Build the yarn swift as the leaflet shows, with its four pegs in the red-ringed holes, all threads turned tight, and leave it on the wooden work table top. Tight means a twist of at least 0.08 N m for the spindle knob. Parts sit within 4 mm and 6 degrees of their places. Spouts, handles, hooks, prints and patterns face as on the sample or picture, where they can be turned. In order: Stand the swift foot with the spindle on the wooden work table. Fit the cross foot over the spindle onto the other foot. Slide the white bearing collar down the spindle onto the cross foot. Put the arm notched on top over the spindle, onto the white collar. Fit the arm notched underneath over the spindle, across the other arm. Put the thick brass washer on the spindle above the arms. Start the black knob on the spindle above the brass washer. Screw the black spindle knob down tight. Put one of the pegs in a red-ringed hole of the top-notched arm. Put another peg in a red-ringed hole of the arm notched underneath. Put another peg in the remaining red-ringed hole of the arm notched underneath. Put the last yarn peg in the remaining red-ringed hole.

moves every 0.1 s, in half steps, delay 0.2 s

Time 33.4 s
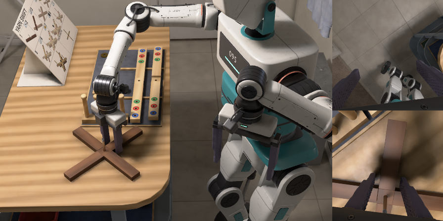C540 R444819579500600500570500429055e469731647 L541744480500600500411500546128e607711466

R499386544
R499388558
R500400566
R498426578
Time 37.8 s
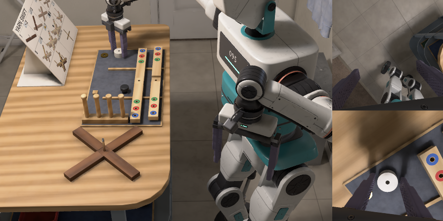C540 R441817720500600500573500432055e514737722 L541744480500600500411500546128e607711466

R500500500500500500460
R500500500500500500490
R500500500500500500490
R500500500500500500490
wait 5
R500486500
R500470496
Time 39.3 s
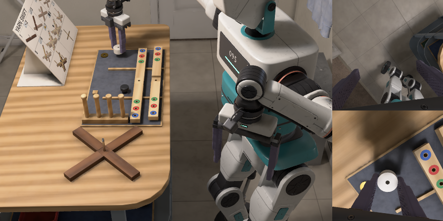C540 R441810717500600500573500432042e515736722 L541744480500600500411500546128e607711466

R502460386
R501462380
R501464380
R501464380
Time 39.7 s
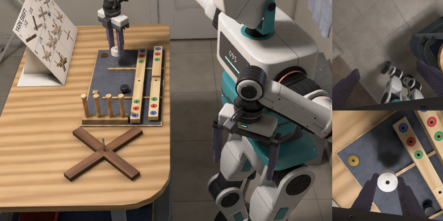C540 R441800696500600501573501432042e513735721 L541744480500600500411500546128e607711466

R503462380e450476467
R501462380e448466461
R501462380e443468453
R501462380e441472445
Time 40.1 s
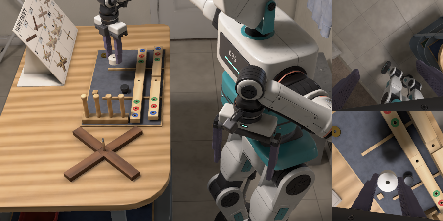C540 R441791669500600501573500432042e502731715 L541744480500600500411500546128e607711466

R501464380e442470439
R501464380
R501468378
R501474378
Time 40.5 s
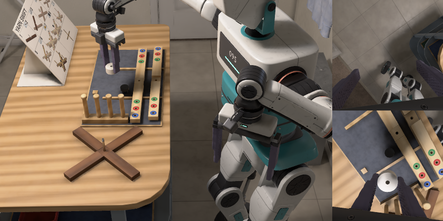C540 R442783643500600501573500432042e489724703 L541744480500600500411500546128e607711466

R501486376
R501496376e459480404
R501510378e466484404
R501524382
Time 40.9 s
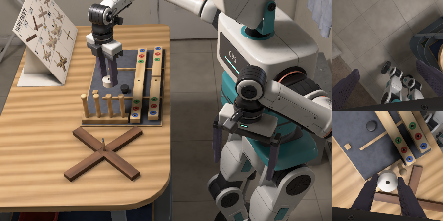C540 R442779615501600501573500432042e478719684 L541744480500600500411500546128e607711466

R500550394
R499570406
R500572424
R501558442
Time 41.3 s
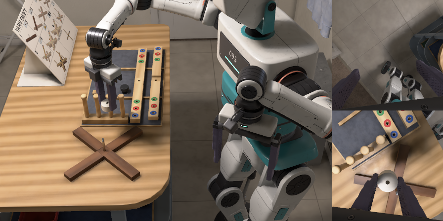C540 R442786590501600501573500432042e471718662 L541744480500600500411500546128e607711466

R500540462
R499526478
R497514488
R500508496
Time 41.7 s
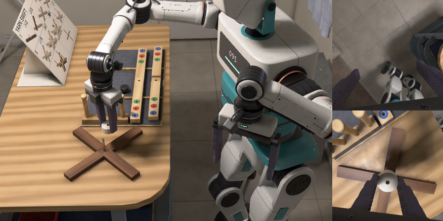C540 R443798579501600500573500432042e469724649 L541744480500600500411500546128e607711466

R500502498
hold
hold
hold
hold
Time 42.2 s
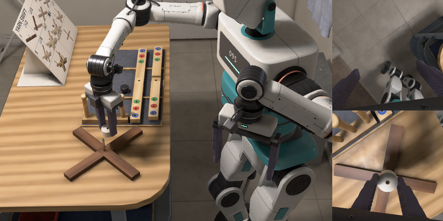C540 R442799578500600500573500432042e469725648 L541744480500600500411500546128e607711466

R498500500
R496500496
R496500494
R494500492
R494500492
R494500492
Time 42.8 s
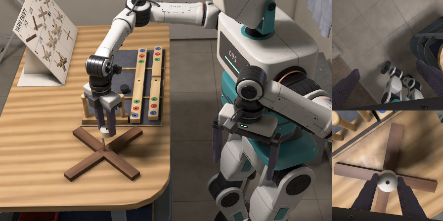C540 R442799577500600500573500432042e469726647 L541744480500600500411500546128e607711466

R493500490
R491500490
R492500492
R492500492
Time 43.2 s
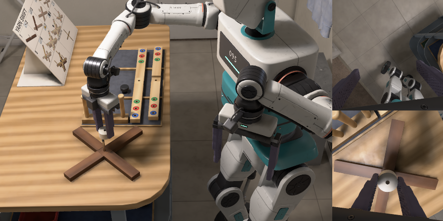C540 R440799575501600500573500432042e469726644 L541744480500600500411500546128e607711466

R494500492
R494502492
R496504494
R498508496
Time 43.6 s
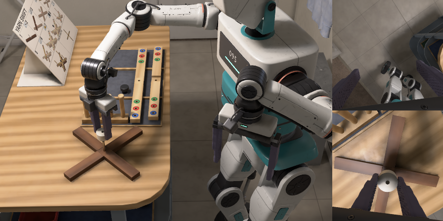C540 R438799573500600500573500432042e469726642 L541744480500600500411500546128e607711466

R500510500
R500512500
R500510500
R500510500
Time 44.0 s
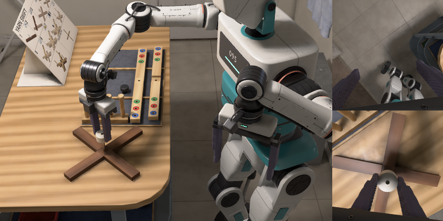C540 R438801573500600500573500432042e469727641 L541744480500600500411500546128e607711466

R500510500
R500512500
R500512500
R500510500
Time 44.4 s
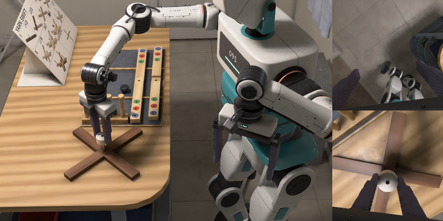C540 R438804573500600500573500432042e469728640 L541744480500600500411500546128e607711466

R500510500
R500510500
R500510500
R500510500
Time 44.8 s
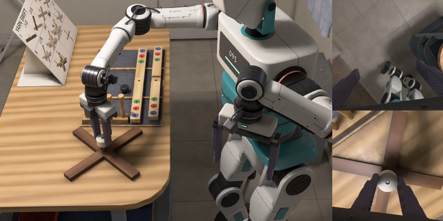C540 R438806573500600500573500432042e469730640 L541744480500600500411500546128e607711466

R500510500
R500510500
R500512500
R500512500
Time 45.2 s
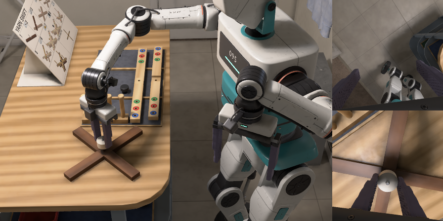C540 R438808573500600500573500432042e469731640 L541744480500600500411500546128e607711466

R500510500
R500510500
R500510500
R500510500
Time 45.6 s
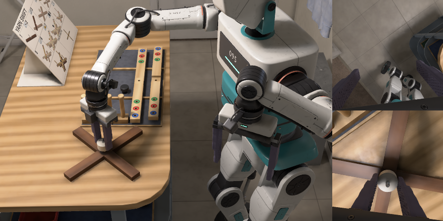C540 R438811573500600500573500432042e469732640 L541744480500600500411500546128e607711466

R500510500
R500512500
R500510500
R500510500
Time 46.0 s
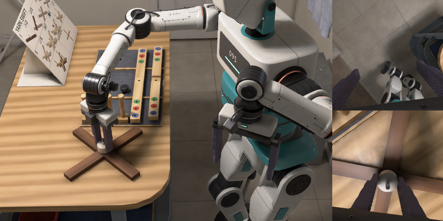C540 R438813573500600500573500432042e469733640 L541744480500600500411500546128e607711466

hold
R500504500
hold
hold
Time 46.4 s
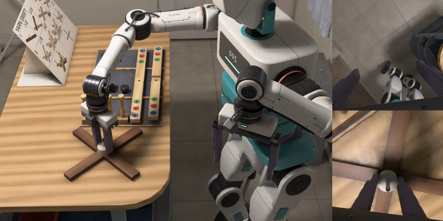C540 R438815573500600500573500432042e469734640 L541744480500600500411500546128e607711466

R500500500500500500510
R500500500500500500509
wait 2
R500494500
R500480500
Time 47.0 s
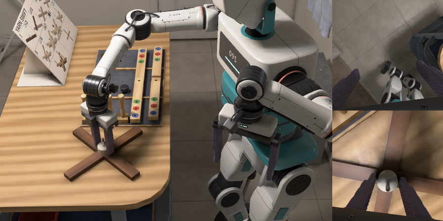C540 R438815573500600500573500432051e469734640 L541744480500600500411500546128e607711466

R502456504500498500500
R507430512
R512414531500494500500
R523414559500488500500
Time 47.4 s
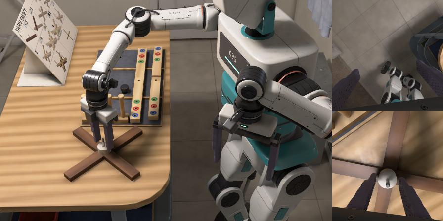C540 R438808573500600500574500433051e469732641 L541744480500600500411500546128e607711466

R533418580500484500500
R537420590500482500500e516452597
R540434598502482498500e522464599
R544456608502480498500
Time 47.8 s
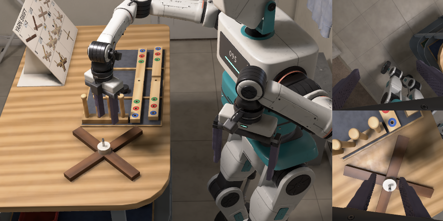C540 R444789587499600499580500440051e470722655 L541744480500600500411500546128e607711466

R547478614502478498500
R549492617502478498500
R549506619502476498500
R547522618502476498500
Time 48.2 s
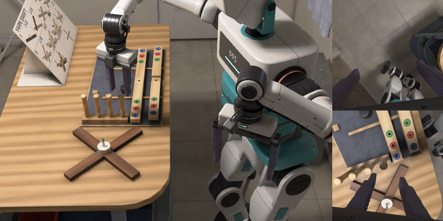C540 R453781610499600500588501453051e476718679 L541744480500600500411500546128e607711466

R547538614502478498500
R544550610502480498500
R544556608502480498500
R544558606502480498500
